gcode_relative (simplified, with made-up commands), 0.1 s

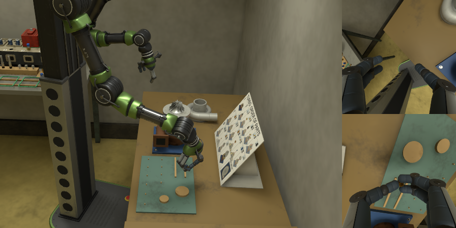R 577 -209 78, -9 -8 -99, -73 -67 12, 0, tips 0 -8 129, 12 7 130, -12 7 130. L 220 268 256, -19 40 -90, 76 -51 -39, 69, tips 0 44 146, 12 -43 146, -12 -43 146. Base. Camera 813 -1506 1184, -21 82 -53, 96 27 4

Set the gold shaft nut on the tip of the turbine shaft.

T1 G91 G1 X-1.3 Y2.0 Z3.0 A0.0 B0.0 C0.5 S0.0
